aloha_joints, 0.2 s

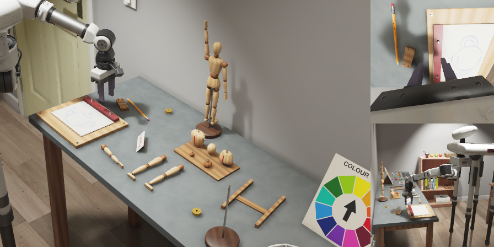R joints -61 109 105 119 80 68 27, 667 32 87, 1 0 -100, -99 -16 -1, 42. Torso joints 666. Base. Camera -373 -1293 1056, 63 56 -54, 69 -72 6
[-1.058, 1.903, 1.825, 2.073, 1.396, 1.194, 0.467, 0.39, 0.666, 0.000, 0.000, 0.000]

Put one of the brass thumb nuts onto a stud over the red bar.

[-0.921, 1.895, 1.840, 1.952, 1.364, 1.210, 0.239, 0.41, 0.666, 0.000, 0.000, 0.000]
